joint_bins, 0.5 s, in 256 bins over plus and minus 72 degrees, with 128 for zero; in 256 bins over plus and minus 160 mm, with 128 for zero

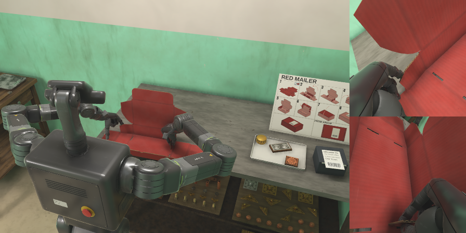R joints 69 36 -79 86 77 -49 -19, 538 -92 873, 10 -4 -99, 44 90 1, 0, tips 9 31 122, 19 39 121, 7 45 63, -10 43 56, -22 42 50. L joints 75 55 -89 99 64 -43 42, 522 202 890, -5 -20 -98, -97 26 0, 72, tips 15 13 123, 15 -105 124, 6 -44 74, -9 -41 66, -22 -39 59. Torso joints 317. Base. Camera -594 -537 1944, 75 28 -60, 33 -94 -3

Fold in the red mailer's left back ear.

128 128 129 128 130 128 127 0 128 128 128 128 128 128 128 128 128 128 128 128 128 128 128 123 116 131 144 90 99 187 191 128 128 128 128 128 128 128 128 128 128 128 128 128 128 128 128 128 128 128
